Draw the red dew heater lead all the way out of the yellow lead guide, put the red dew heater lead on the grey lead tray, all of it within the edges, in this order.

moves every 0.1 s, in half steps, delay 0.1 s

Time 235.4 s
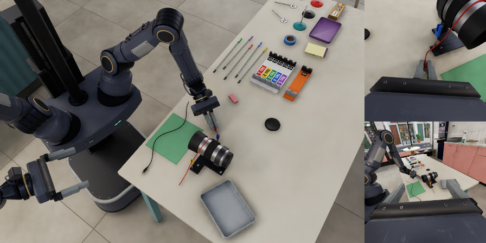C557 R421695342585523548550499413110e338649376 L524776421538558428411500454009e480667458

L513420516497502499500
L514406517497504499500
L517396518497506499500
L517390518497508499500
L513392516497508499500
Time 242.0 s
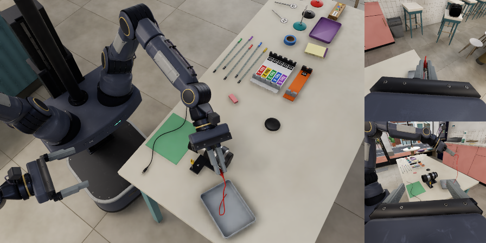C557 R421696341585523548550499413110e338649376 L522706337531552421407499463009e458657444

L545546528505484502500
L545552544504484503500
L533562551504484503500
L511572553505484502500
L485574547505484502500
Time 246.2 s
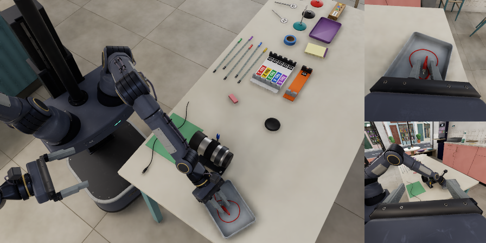C557 R421696341585523548550499413110e338649377 L528778335557564448432500426024e452689407

L497448504
L492426507499502498500
L486414512498506496500
L479414521496510497500
L475414525495512496500
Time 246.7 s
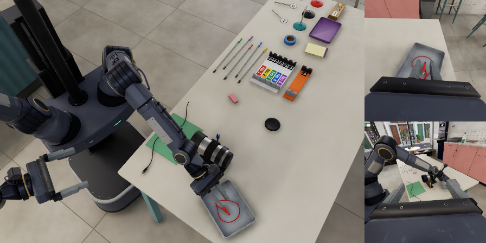C557 R421696341585523548550499413110e338649376 L526759337556562445430500429024e448676414

L473418526495512496500
L471420523494512494500
L475432521495510496500
L482450517496508497500
L491474509
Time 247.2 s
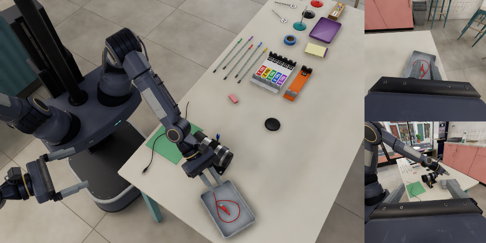C557 R421695342585523548550499413110e338649376 L519741342552557437423500436024e448661429

hold
hold
hold
hold
hold
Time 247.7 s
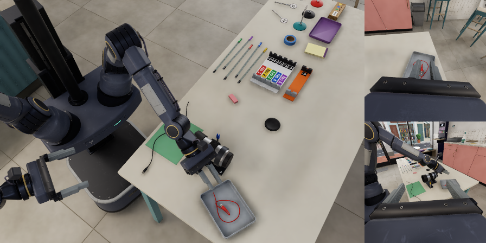C557 R421696341585523548550499413110e338649376 L519740343552557437423500436024e448661430

hold
hold
hold
hold
hold
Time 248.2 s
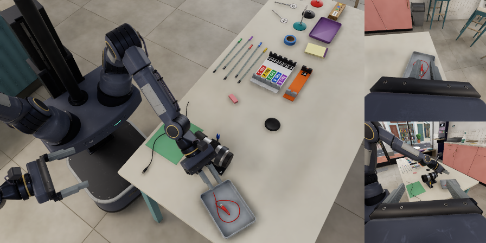C557 R421696341585523548550499413110e338649376 L519740343552557437423500436024e448661430

done
